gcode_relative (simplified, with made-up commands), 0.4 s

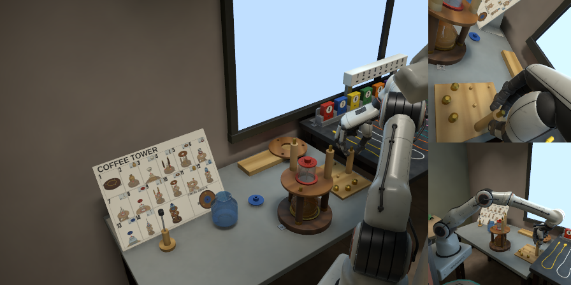R 362 -574 119, 0 0 -100, 87 50 0, 15, tips 21 48 176, 34 85 178, 9 85 177, -14 57 87, -30 57 78. Base. Camera -84 663 935, 59 -62 -52, -75 -66 -7

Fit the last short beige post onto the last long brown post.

G91 G1 X0.6 Y0.7 Z26.1 A0.0 B0.0 C0.0 S0.4
M100 (middle) 0.1 -1.2 0.0
M100 (ring) -0.9 1.0 -4.1
M100 (little) -1.1 1.6 -4.2
